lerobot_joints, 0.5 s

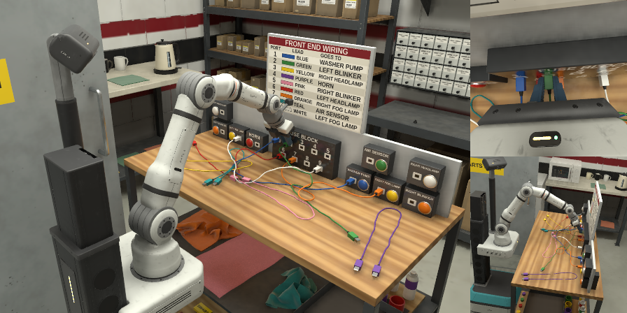R joints -4 24 91 -4 31 7, 731 44 105, 56 1 -83, 1 -100 -1, 17. Torso joints 362. Base. Camera -522 -926 748, 64 65 -41, 71 -70 0
{"j1.pos": -4.4, "j2.pos": 23.7, "j3.pos": 91.4, "j4.pos": -3.7, "j5.pos": 30.6, "j6.pos": 6.7, "grip.pos": 15, "t1.pos": 361.7, "forward.pos": 0.0, "left.pos": 0.0, "turn_left.pos": 0.0}

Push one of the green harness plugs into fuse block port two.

{"j1.pos": -4.5, "j2.pos": 23.5, "j3.pos": 91.7, "j4.pos": -3.8, "j5.pos": 30.4, "j6.pos": 6.9, "grip.pos": 26, "t1.pos": 361.8, "forward.pos": 0.0, "left.pos": 0.0, "turn_left.pos": 0.0}
